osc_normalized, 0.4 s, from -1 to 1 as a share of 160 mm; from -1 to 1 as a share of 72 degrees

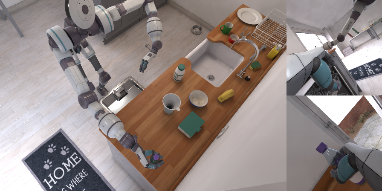R 1200 -189 859, 67 72 -15, 73 -68 -2, 5, tips 22 43 149, 31 75 151, 6 63 150. L 502 305 672, 21 -54 -81, -27 77 -58, 62, tips 21 -17 154, 30 -99 155, 5 -99 154. Base. Camera 1260 -493 2147, -33 36 -87, 67 74 5

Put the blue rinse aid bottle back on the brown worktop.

[0.003, 0.005, -0.141, 0.001, -0.004, -0.003, 1.00, 0.000, 0.000, 0.000, 0.000, 0.000, 0.000, 0.000, 0.000, 0.000, 0.000, 0.000, 0.000, 0.000, 0.000, 0.000, -0.04, 0.000, 0.000, 0.000, 0.000, 0.000, 0.000, 0.000, 0.000, 0.000, 0.000, 0.000, 0.000]
